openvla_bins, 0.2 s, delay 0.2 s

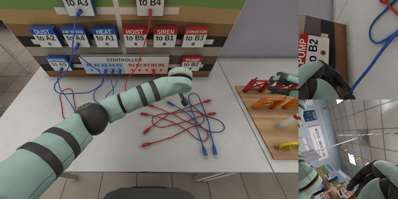R 305 -39 334, -68 -13 72, -62 -44 -66, 7, tips 15 26 90, 15 54 91, 5 36 62. L 106 -63 611, -37 25 90, -68 59 -44, 0, tips 14 -32 90, 16 -45 91, 5 -37 55. Base. Head 0 41. Camera 507, 0 -60 -80

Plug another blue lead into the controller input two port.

128 128 128 128 128 128 21 128 128 128 128 128 128 128 128 128 128 127 127 128 128 128 0 128 126 127 128 130 127 128 127 127 128 128 128 128 128
